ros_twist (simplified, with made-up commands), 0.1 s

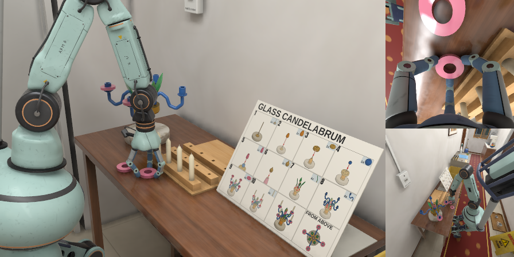R 221 -155 14, 0 0 -100, 95 -32 0, 50, tips 0 -32 146, 28 16 146, -30 17 146. Base. Camera -538 -1146 669, 65 66 -38, 71 -70 -1

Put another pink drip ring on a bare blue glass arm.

twist: {linear: {x: 0.000, y: 0.000, z: 0.140}, angular: {x: 0.00, y: 0.00, z: 0.00}}
gripper: {position: 0.036}
thumb: {thumb_x: 0.000, thumb_y: 0.000, thumb_z: 0.000}
index: {index_x: 0.000, index_y: 0.000, index_z: 0.000}
middle: {middle_x: 0.000, middle_y: 0.000, middle_z: 0.000}
cmd_vel: {linear: {x: 0.000, y: 0.000}, angular: {z: 0.00}}
